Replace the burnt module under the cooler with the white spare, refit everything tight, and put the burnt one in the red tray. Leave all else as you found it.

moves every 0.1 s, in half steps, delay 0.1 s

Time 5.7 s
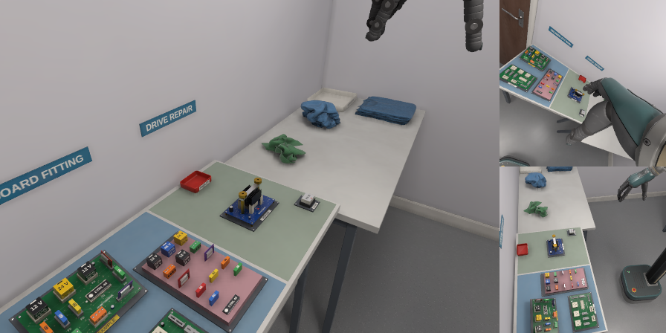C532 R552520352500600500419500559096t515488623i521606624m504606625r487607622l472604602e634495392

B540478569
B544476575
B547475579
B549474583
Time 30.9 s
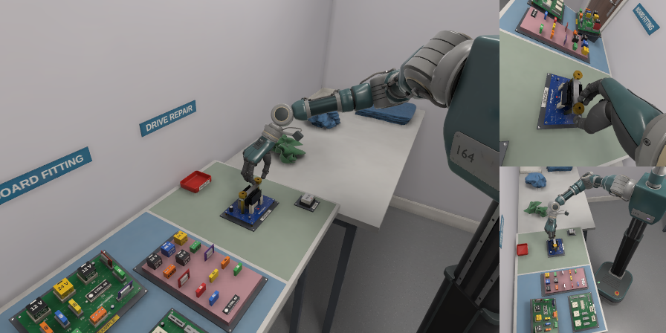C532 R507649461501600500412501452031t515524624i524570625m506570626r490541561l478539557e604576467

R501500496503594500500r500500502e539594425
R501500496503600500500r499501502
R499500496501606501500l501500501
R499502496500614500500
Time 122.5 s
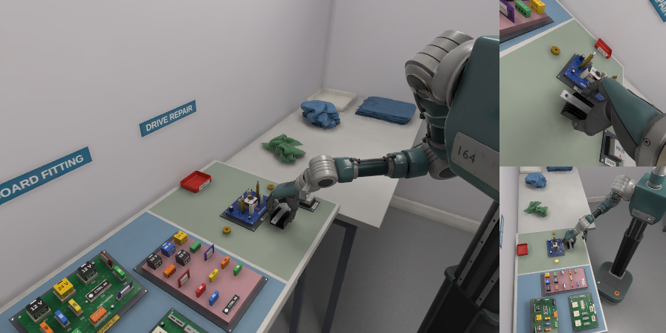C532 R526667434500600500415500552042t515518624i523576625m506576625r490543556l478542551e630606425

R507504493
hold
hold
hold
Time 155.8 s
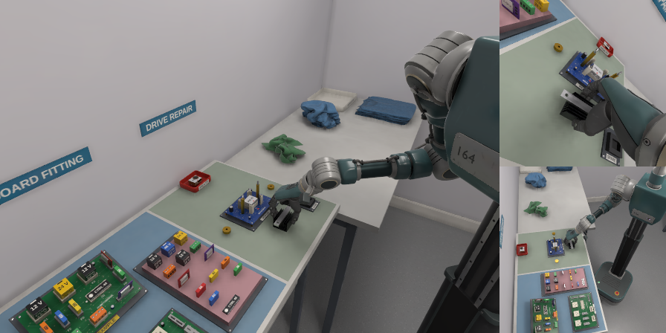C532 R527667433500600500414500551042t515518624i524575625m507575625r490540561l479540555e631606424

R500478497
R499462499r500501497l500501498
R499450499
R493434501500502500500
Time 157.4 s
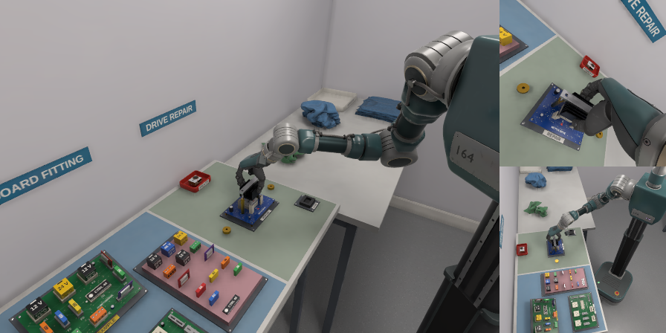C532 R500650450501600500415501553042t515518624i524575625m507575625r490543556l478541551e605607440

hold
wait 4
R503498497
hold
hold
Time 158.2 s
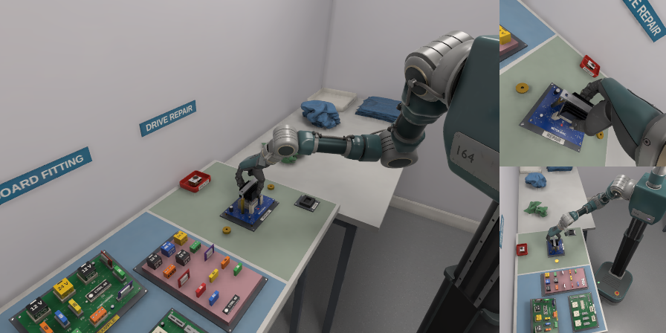C532 R500651450500600500415500553042t515518624i524575625m507575625r490543556l478541551e605608440

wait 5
Rt504530492
hold
R504500499500502500500
R506502497499504501500
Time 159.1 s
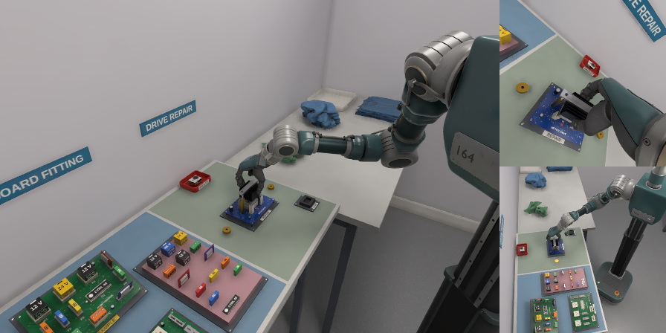C532 R501651450500600500415500553042t516518624i524575625m507575625r490543556l478541551e605608440

R506502497
R503502497
R501504499
R501506499
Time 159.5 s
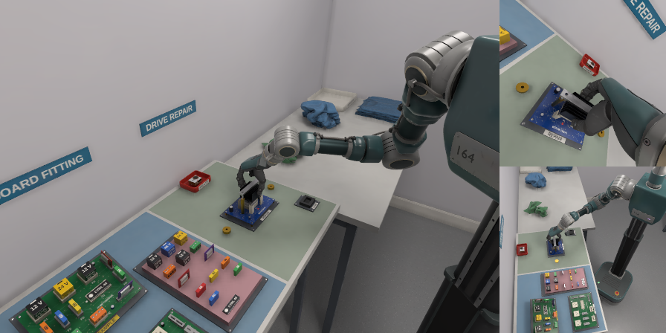C532 R501652450500600500416500555042t516518624i524575625m507575625r490543556l478541551e606608439

R501506499
R500506497
R497504500500496500500
R497504500
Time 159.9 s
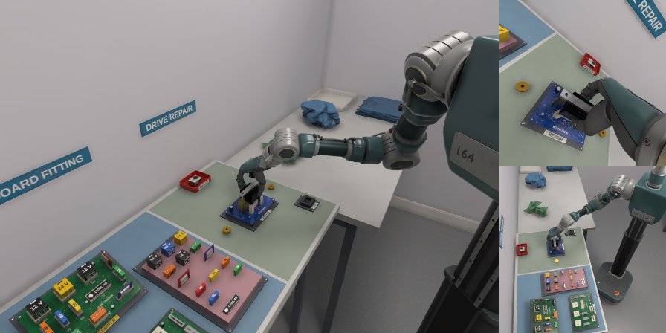C532 R501653450500600499416500555042t516518624i524575625m507575625r490543556l478541551e606608438

R499504501
R501504499
R501504499
R503506497
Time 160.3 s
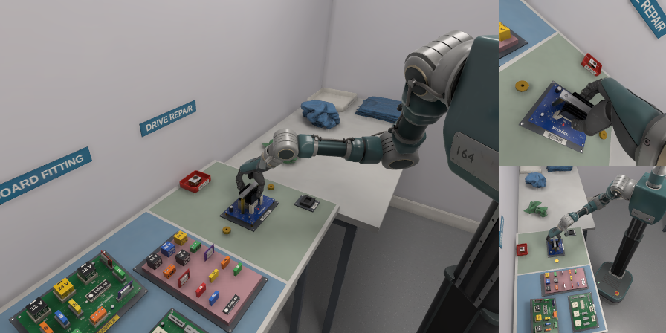C532 R501655451500600499415500553042t516518624i524575625m507575625r490543556l478541551e605608439

R500506497
R500506497
R500506497
R500506497
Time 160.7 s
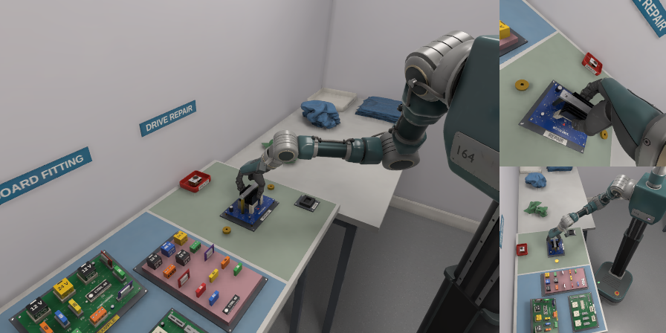C532 R501656451500600499415500553042t516518624i524575625m507575625r490543556l478541551e605608438

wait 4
Rt502530492m499486496
hold
hold
Rt501517497i499492499m500492498
Rt500502500i500499500m500499500
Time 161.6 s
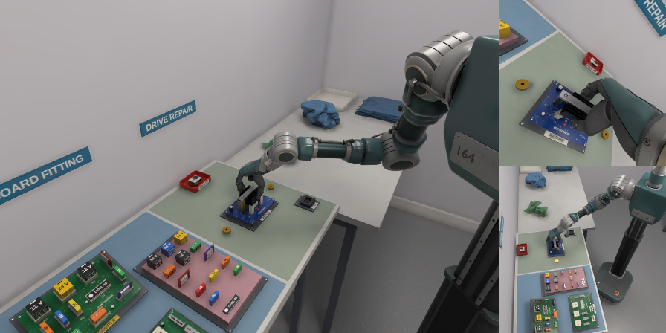C532 R501657450500600499415500553043t515517624i524575626m506575626r490543556l478541551e605609438

Rt500499500i500501500m500501500
Rt500499500i500501500m500501500
Rt500499500i500502500m500502500
Rt500498500i500503500m500502500
Rt500493500i500507500m500507500r500499502l500499501
Rt500494500i500505500r500498506l501498505
Rt500497500r500499504l500499504
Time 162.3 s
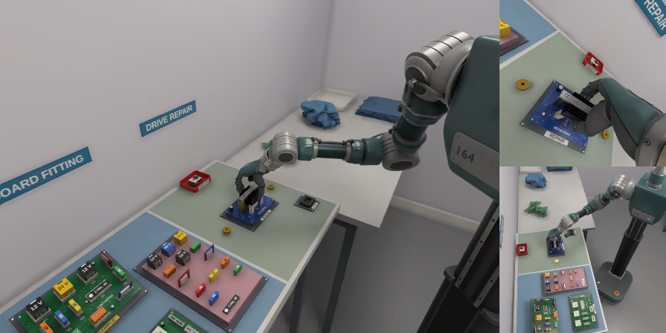C532 R500657450500600499415500553052t515513625i524580626m506580626r490543556l478541551e605609438

Rm500501500r501497504l501498504
R501492499t500501500r501498504l501499504
R501478499l501500504
R501462496r500500502
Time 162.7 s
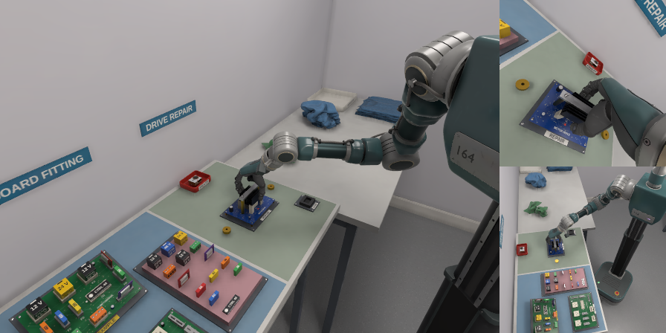C532 R501656450500600499415500553058t515510625i524583626m507584626r491539562l479538557e605609438

R497446491r499500502
R486438477501488501500l500500501
R469438452501462501500r500501501
R458454429501436499500
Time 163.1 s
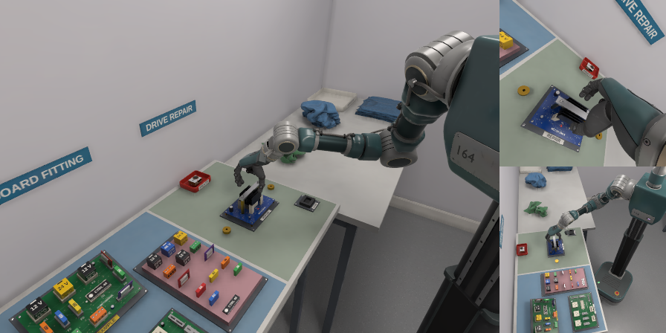C532 R499647449499600500414500551058t515510625i524583626m507584626r490539565l479539559e604607441

R451476422500418497500
R452496423499408499500
R455508426497402500500
R459522433499402501500
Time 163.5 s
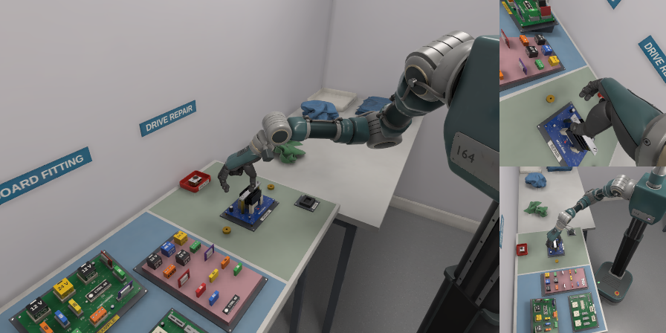C532 R490641434501600500400501501058t515510625i524583626m507584626r490540566l479539560e595598453

R466542446499404501500e415450536
R478562463499406501500e421482508
R489580483500410500500e428512481
R497580491499424501500
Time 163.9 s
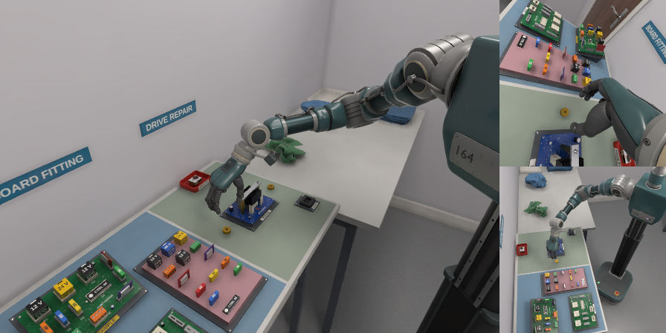C532 R484649423501600501422501438058t515510625i524583626m507584626r490540566l479539560e579588461

R501564496499448501500
R504540496499470501500
R504518499
R504504499500496500500
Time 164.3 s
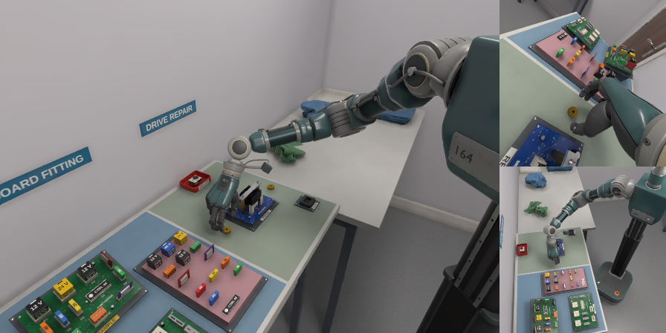C532 R483662422500600500453500412058t515510625i524583626m507584626r490540566l479539560e570593455

R501498499
hold
hold
hold
R501510501t500505500i500495500m500495500
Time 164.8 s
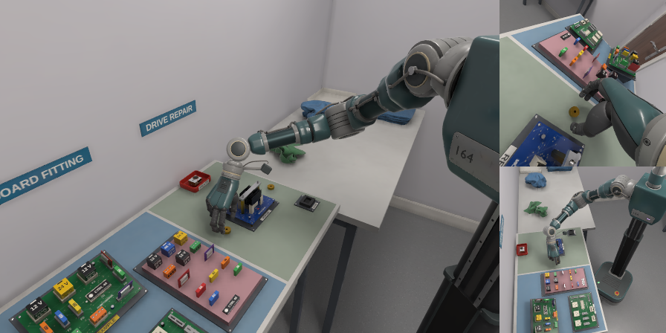C532 R483663422500600500454500411058t515510625i524583626m507584626r490540566l479539560e569593455

R500520506t500510500
R501526504t500504500i500495500m500494500
R501526501t500504500i500495500m500494500
R503522500t500500499i500499500m500499500
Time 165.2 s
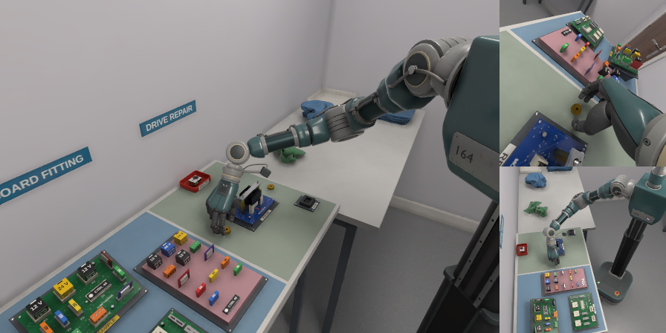C532 R482667423500600500454500411045t515517625i524577626m506578626r490540566l479539560e568595453

R503516500t500509499i500496500m500496499r500500499l500500499
R503508497t500501500i500498500m500498500r500500501l501500500
R503502497t500504500i500496499m500496499r499500500l500500499
Rt500499500i500499500m500499500r500500501l500500501
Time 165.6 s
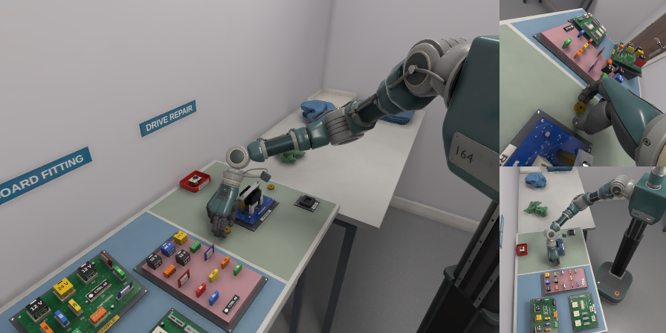C532 R482670423500600500454500411037t515521624i524574626m506574625r490540566l479539559e568596452

Rt500499500
Rm500501500
hold
Rl500500499
hold
Rt500502500i500496500m500498500
R503498497t500504500i500494500m500496500
Rt500504500i500494500m500496500
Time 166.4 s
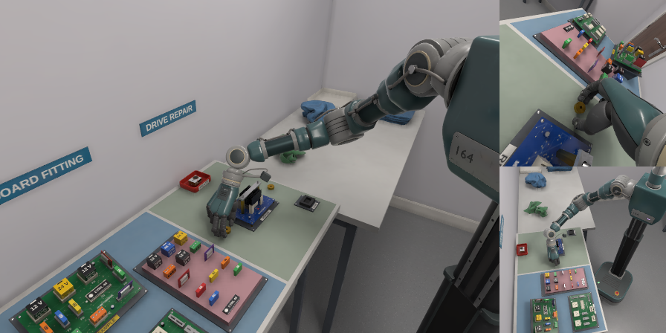C532 R482670423500600500454500411035t515521624i524571626m506572625r490540566l478539559e568596452

Rt500504500i500494500m500496500
Rt500503500i500494500m500496500
Rt500503500i500494499m500496500
Rt500504500i500494499m500496500
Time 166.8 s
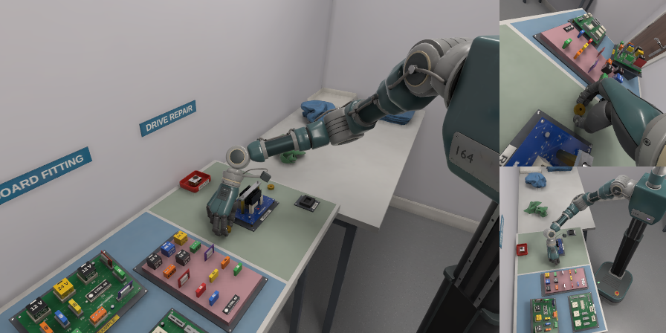C532 R482670423500600500454500411024t515526624i524563626m506567625r490540566l478539559e568596452

Rt500499500i500499500m500495500
Rm500495500
Rm500495500
Rm500495500
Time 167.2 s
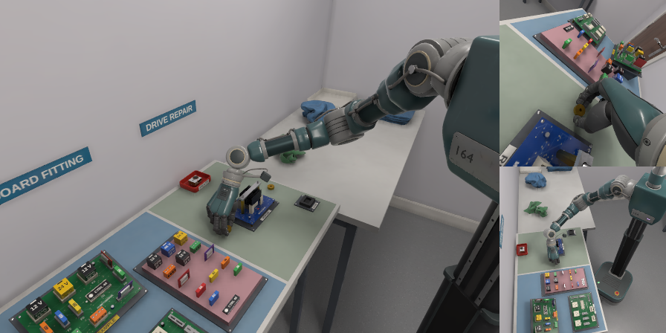C532 R482670423500600500454500411022t515525624i524562626m506561625r490540566l478539559e568596452

Rt500505499i499497499m500499499
R503496497t500511498i499495498m500498498r500500497l500500498
R503482497501498501500t500510498m500499499l501500497
R503460497501490501500t501510498m500497499r500500497
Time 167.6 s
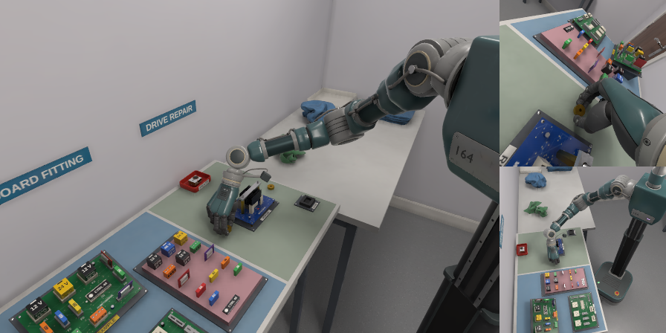C532 R483670423500600500454500411019t515526624i524561625m507560625r490540565l478539558e568596452

R501430499500472500500t501511498i499494499m499495498r500500497l501501497
R503408500501452499500
R506394506501432499500t501512497i499493498m500494497r500500497l500500498
R514394514500418497500t501513496i499492497m500494497r500500497l500500498
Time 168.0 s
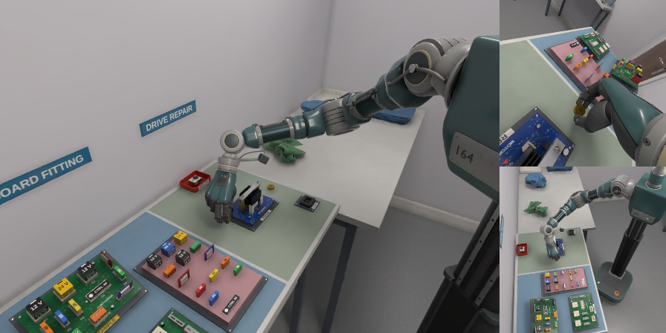C532 R483655423500600501477501403018t515527624i524561626m506560625r491540561l479540555e565591456

R532416541499412499500t502515496m500493497l500500498
R551448568499414499500t502516495i498492497r499501497l500501498
R558482575500430497500
R549504564500446497500l500501499
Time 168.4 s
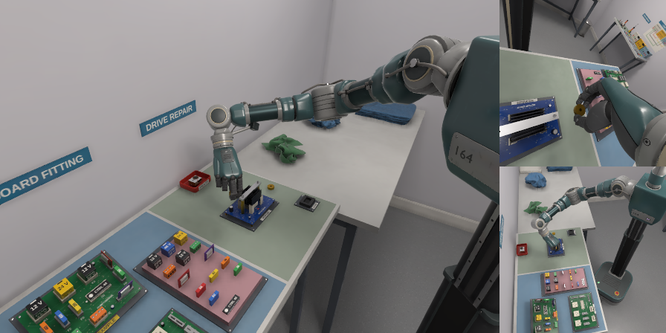C532 R489641433499600500535501406018t515527624i524561625m506560625r490541558l479541552e558582459

R534522540500466497500
R515526518500480500500i499491497r500501499l500501499
R506518503t501513497i499492498m500494498
Rt501510498i499494498m500496498r500502499
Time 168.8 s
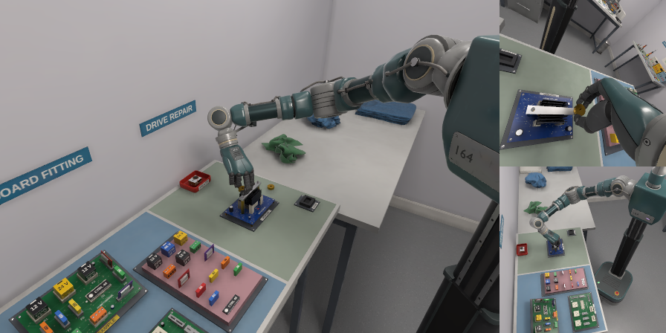C532 R495645441500600500554500416018t515528624i524561625m506560625r490541557l478542551e557580460

R503498497501500499500
hold
hold
hold
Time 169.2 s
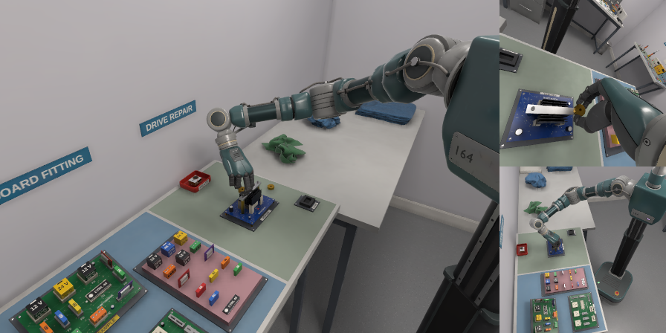C532 R494645440500600500555500416018t515527624i523560625m507560624r490543556l478542551e556580459

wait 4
R503500497
R504502496499500501500
R504504496
R503504497
R503506497
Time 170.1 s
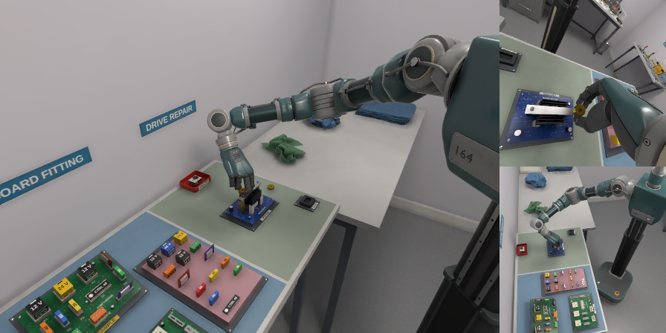C532 R495646440500600500555500416018t515527624i523560625m507560624r490543556l478542551e557581459

R503506497
R504506499
R503504500
R501504499501506501500
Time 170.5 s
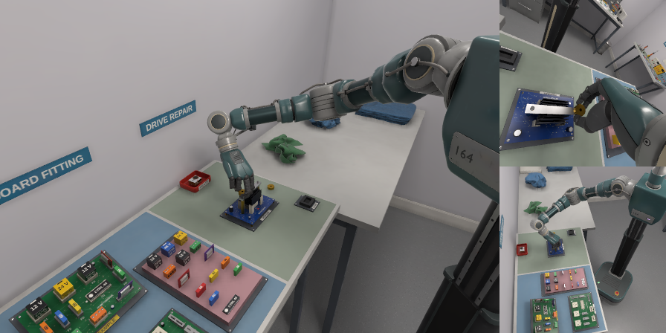C532 R495648440500600500555500416018t515527624i523561625m507560624r490543556l478542551e557581459

R501504499501514501500t501511497m499496499
R501500499500536500500i499493498
R499500499500558500500t500511497m500495498
R499500499500586503500m500495498
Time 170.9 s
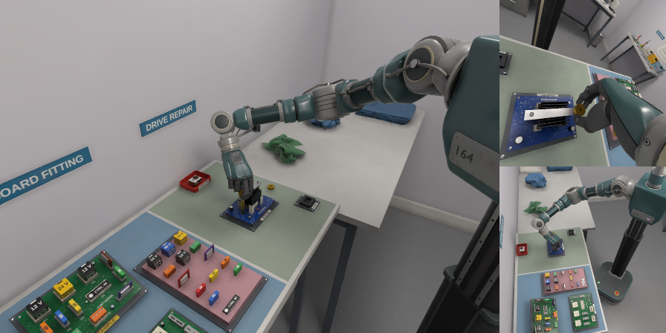C532 R495648440500600500540500408018t515528624i524561625m506561625r490543556l478542551e559582460

R497500500500608503500
R497498500500618503500t501513497i499491497m500494498e596480535
R496498501499618501500t501514496i498491497m500493498
R496498501500610503500t501515496i498490497
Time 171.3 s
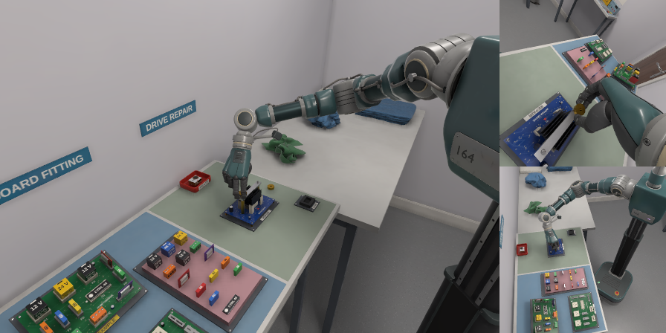C532 R494648440500600500467500406018t515528624i524561625m506560625r490543556l478542551e575579466

R497498503500600503500i498491497
R497498503500592503500e564518490
R497498503499588501500e560544475
R497498503500586503500
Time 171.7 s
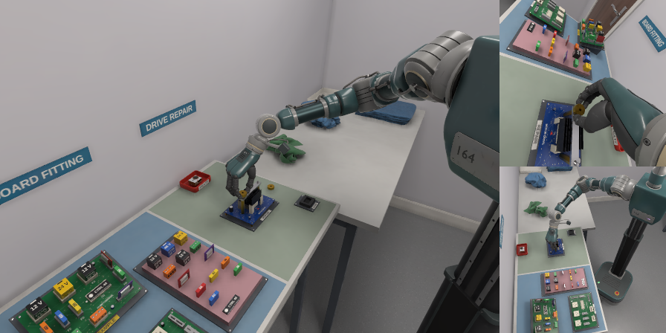C532 R494648440500600500414500449018t515527624i524561625m507560625r490543556l478542551e590577468

R497500503501590501500e544586439
R499500504501598501500
R500500503500606500500
R501500504501614499500
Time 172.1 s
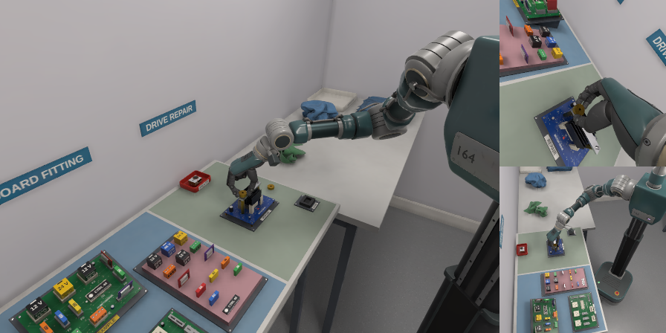C532 R494648441499600499401499511018t516527624i524561625m507559625r490543556l478542551e600594456

R501500504501620499500
R503500503501622499500
R504500501501622499500e416564384
R504500501501622499500
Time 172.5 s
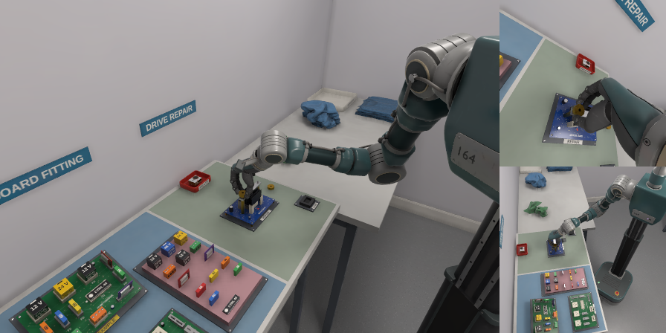C532 R494648441499600499441500580018t516526624i524560625m506558625r490543556l478542551e594615431

R506500500503618497500
R506498497501606496500t500519495i498494498m500497498
R504498496500582497500e418500446
R504498496500546497500
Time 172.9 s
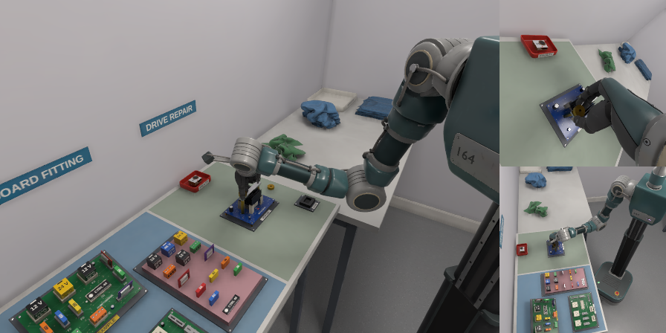C532 R494648441499600500514501599018t514525624i524559625m507558624r490543556l478542551e575621411

Rt504518495m499496498
hold
R504498499
hold
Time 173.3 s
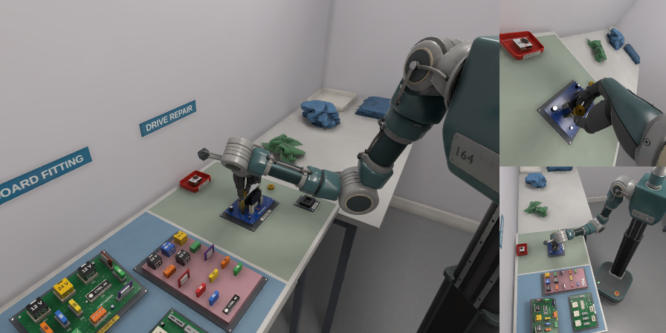C532 R494648441499600500526500596018t514526624i523559625m506558624r490543556l478542551e570621408

hold
R501496496501498499500t501511498i500496499m500498500
R500496492501490499500t500502500i500499500m500499500
R500496492500472500500t500499500i500501500m500501500
R500496494499448499500t500498500i499501500
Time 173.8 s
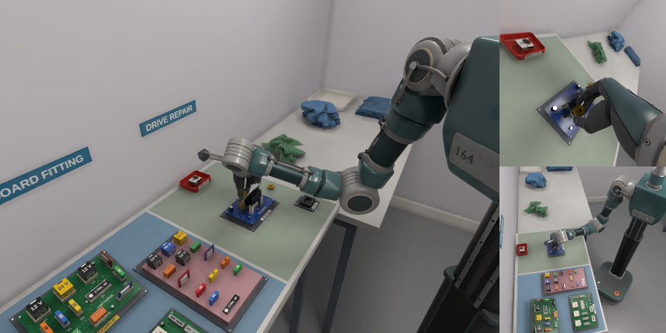C532 R494648441499600501522500597020t515525625i524560625m506559625r490543556l478542551e570621408

R501498496499418499500i499502499m500502499
R500498497500394500500t500498500i500502500m500503500e593484588
R503498497500380500500t500496500i500508500m500509500r500499502l500499502
R501498499500376500500t500498500i500508500r500499504l500499503
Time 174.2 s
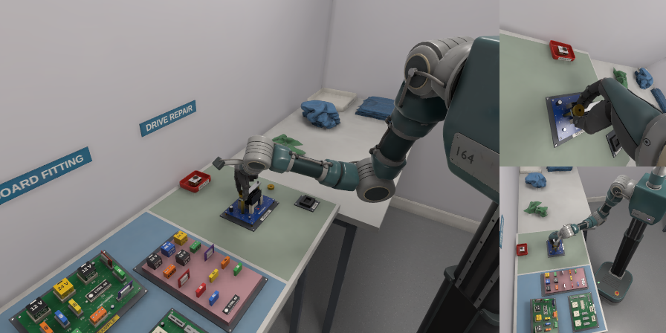C532 R494648441499600500463500593025t515522624i523563625m506562624r490543556l478542551e583620418

R501498499500376500500t500501500i500506500m500506501r500497505l501498506e578426625
R500498497500378500500r500499506l500499504
R500498497500382500500t500502500l500500503
R500498497499386501500r500501503l500500502
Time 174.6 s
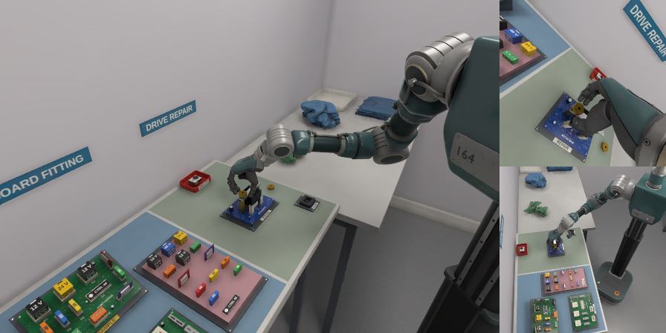C532 R495648441500600501405500532032t515522624i523570625m506570625r490540563l478540557e599607443

R499498499497398500500r500500502
R499498499499408499500e453384586
R499498499500414500500r500499501l501500501
R497498500500416500500e446450528
